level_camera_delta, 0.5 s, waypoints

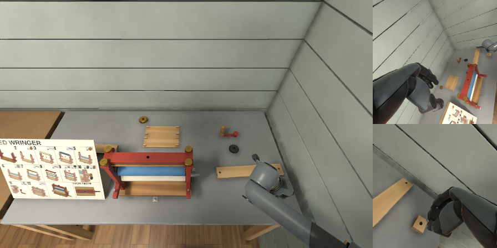R 359 745 255, 0 100 -1, 100 0 0, 29, tips 16 24 123, 25 69 125, 6 70 124, -13 42 57. L -351 162 248, 0 100 1, -57 1 -82, 37, tips 17 -20 124, 26 -74 125, 6 -74 125, -13 -40 67. Base. Head 0 50. Camera 851, 0 77 64, 100 0 0

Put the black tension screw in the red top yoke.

R500485501500499500486t505537485i498479493m500480492r500500500 L500500500500500500501t501500500i500500500m500500500r500500500 B500500500
